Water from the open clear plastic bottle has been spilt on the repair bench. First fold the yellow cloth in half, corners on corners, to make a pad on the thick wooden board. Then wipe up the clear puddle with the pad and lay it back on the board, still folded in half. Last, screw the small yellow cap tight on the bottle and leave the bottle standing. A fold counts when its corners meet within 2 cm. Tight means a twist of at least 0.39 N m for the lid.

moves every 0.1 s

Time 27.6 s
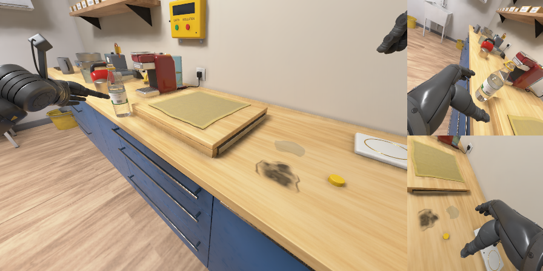C532 R586500315500600500494500600096t515488623i521606624m504606625r487607622l472604602e616516258 L409541380540544580589500455096t515513623i521396625m504394626r488394622l472395602e385555265 E496516

hold
hold
hold
hold
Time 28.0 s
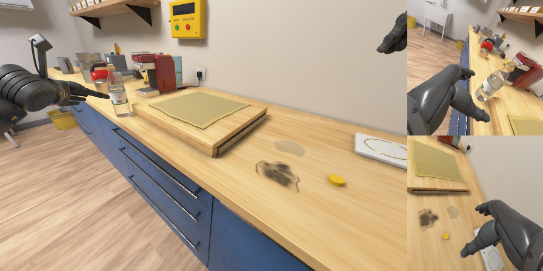C532 R586500315500600500494500600096t515488623i521606624m504606625r487607622l472604602e616516258 L409541380540544580589500455096t515513623i521396625m504394626r488394622l472395602e385555265 E496516

hold
hold
hold
hold
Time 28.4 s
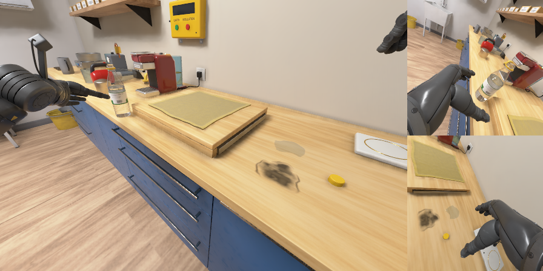C532 R586500315500600500494500600096t515488623i521606624m504606625r487607622l472604602e616516258 L409541380540544580589500455096t515513623i521396625m504394626r488394622l472395602e385555265 E496516

hold
hold
hold
hold
